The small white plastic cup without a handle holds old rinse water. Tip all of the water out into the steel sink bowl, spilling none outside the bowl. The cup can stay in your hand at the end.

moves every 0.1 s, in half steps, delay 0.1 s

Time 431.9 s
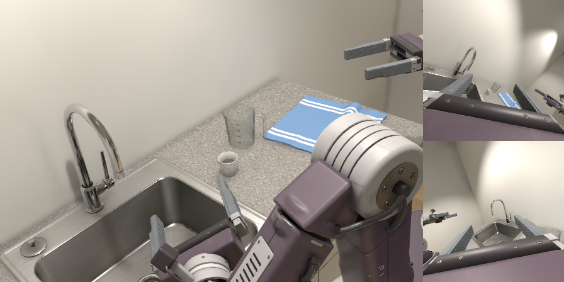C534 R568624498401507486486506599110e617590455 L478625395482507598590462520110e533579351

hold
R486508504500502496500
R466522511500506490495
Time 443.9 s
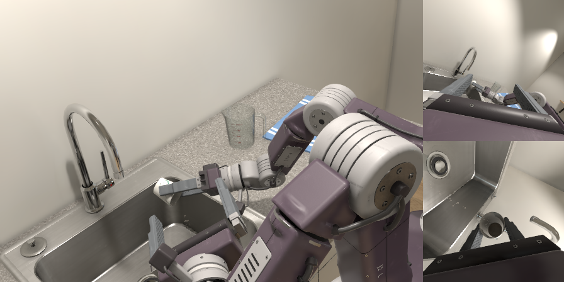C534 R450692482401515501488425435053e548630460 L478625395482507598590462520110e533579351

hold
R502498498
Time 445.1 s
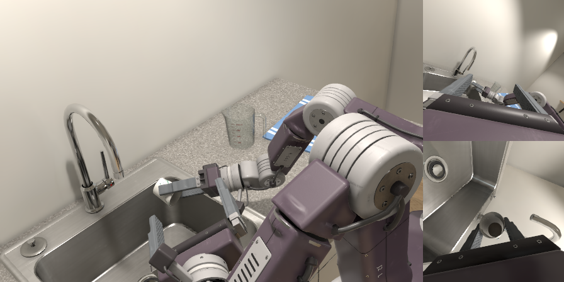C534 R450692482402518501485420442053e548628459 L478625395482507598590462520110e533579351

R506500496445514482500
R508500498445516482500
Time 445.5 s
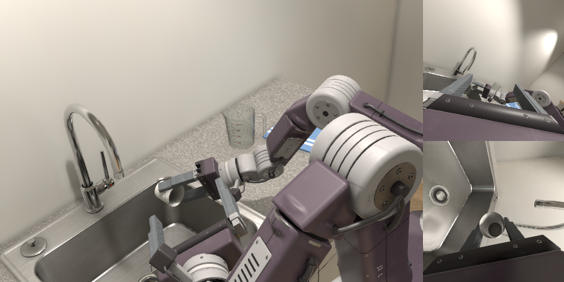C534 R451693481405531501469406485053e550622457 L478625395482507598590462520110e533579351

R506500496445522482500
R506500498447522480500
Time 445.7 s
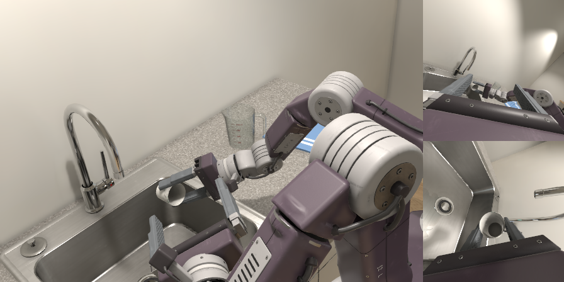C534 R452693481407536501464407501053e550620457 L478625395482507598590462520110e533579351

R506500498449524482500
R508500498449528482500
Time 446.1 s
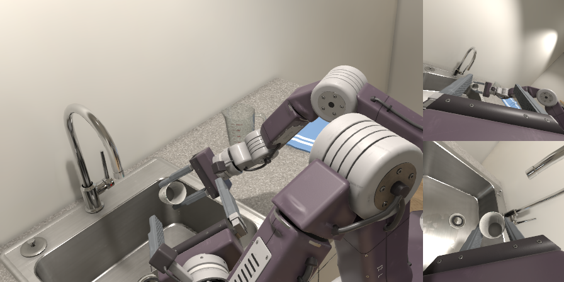C534 R453693480413550501457424548053e551616454 L478625395482507598590462520110e533579351

R508500498451532483500
R508498498453534481500
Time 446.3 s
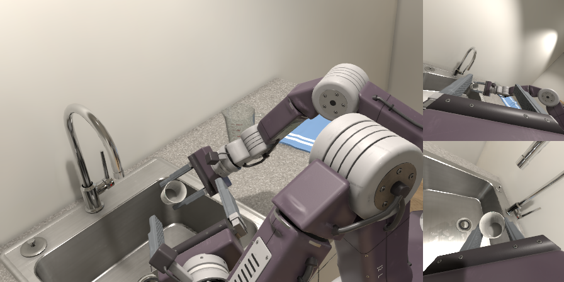C534 R454694480417556500458437565053e551615453 L478625395482507598590462520110e533579351

R508498498453536481500
R508500498453538483500
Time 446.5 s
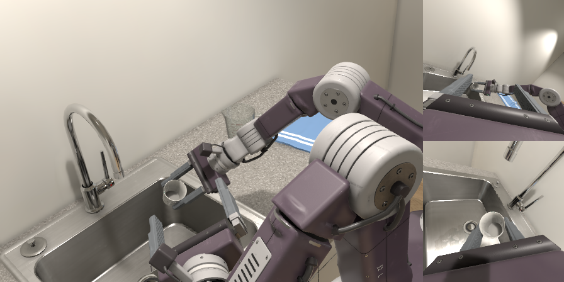C534 R454694480421561501463452580053e551614452 L478625395482507598590462520110e533579351

R508502498454540483500
R508500498459540481500
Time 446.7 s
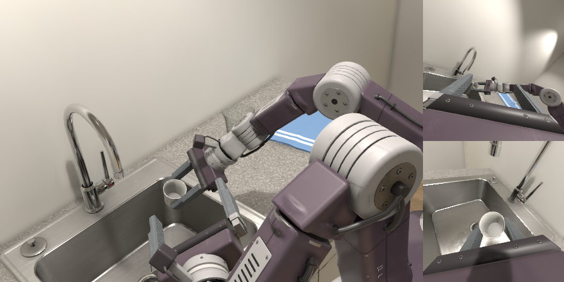C534 R455694480425566500473469591053e551614452 L478625395482507598590462520110e533579351

R508500498462538483500
R508500498468534487500
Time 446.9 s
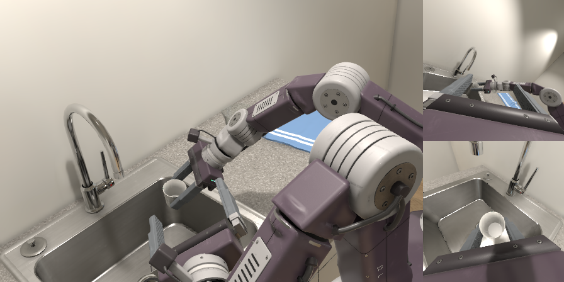C534 R455694480429570500482481596053e551614451 L478625395482507598590462520110e533579351

R506500498478524489500
R506500498486516494500
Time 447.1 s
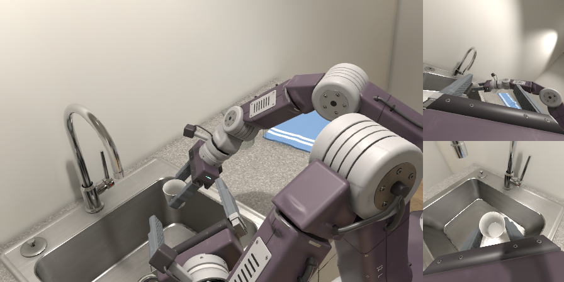C534 R456694480432573501494493600053e550614451 L478625395482507598590462520110e533579351

R504500500492510496500
hold
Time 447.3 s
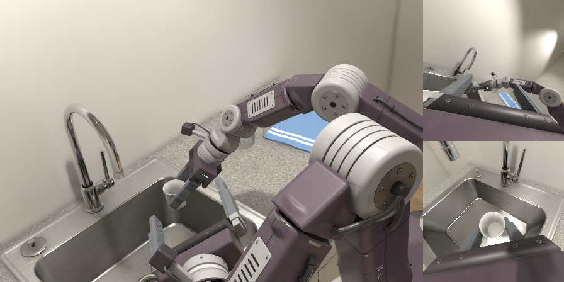C534 R456694480434575501499499600053e550614451 L478625395482507598590462520110e533579351

R502498500500500500500
hold
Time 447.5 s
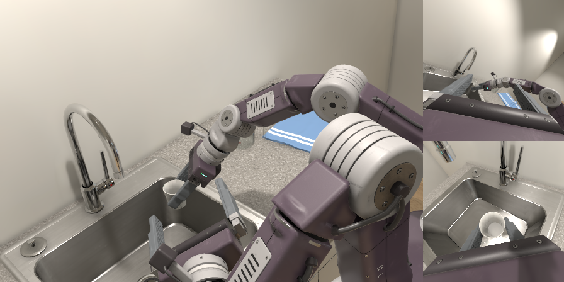C534 R456694480435576501501500600053e550615451 L478625395482507598590462520110e533579351

hold
hold
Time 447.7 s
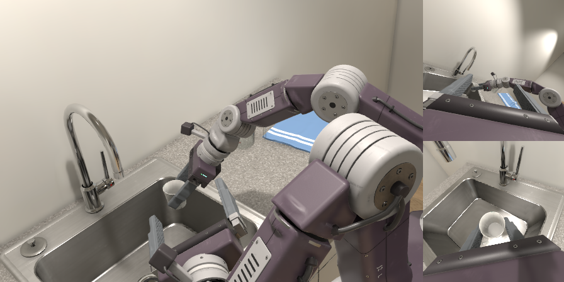C534 R456694480435576501501500600053e550615451 L478625395482507598590462520110e533579351

hold
hold
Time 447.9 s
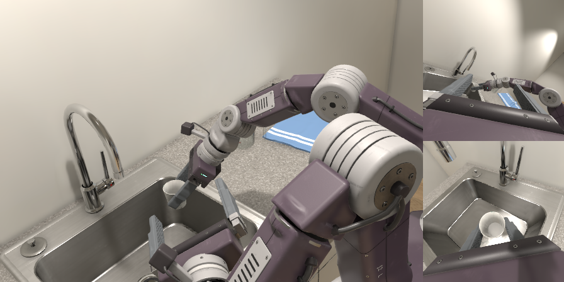C534 R456694480435576501501500600053e550615451 L478625395482507598590462520110e533579351

hold
hold
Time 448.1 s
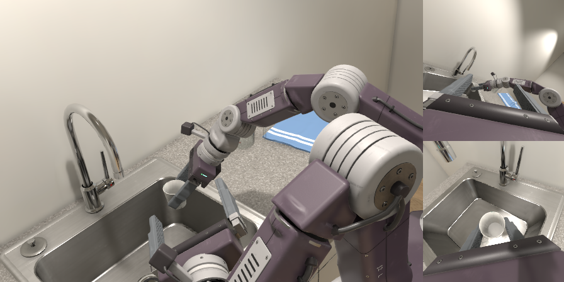C534 R456694480435576501501500600053e550615451 L478625395482507598590462520110e533579351

hold
hold
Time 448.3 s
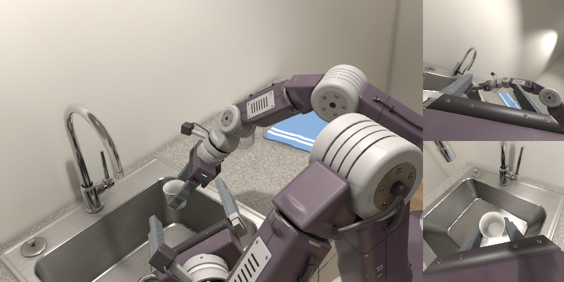C534 R456694480435576501501500600053e550615451 L478625395482507598590462520110e533579351

hold
hold
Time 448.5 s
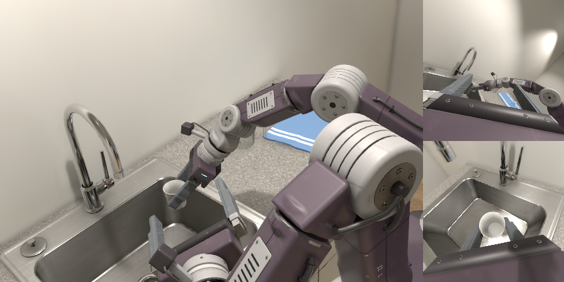C534 R456694480435576501501500600053e550615451 L478625395482507598590462520110e533579351

hold
hold
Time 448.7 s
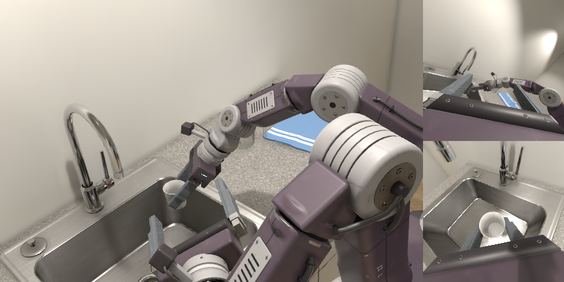C534 R456694480435576501501500600053e550615451 L478625395482507598590462520110e533579351

hold
hold
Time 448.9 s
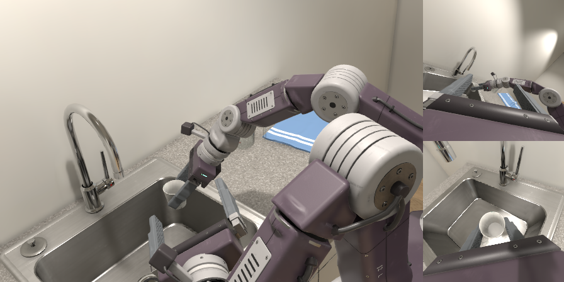C534 R456694480435576501501500600053e550615451 L478625395482507598590462520110e533579351

done
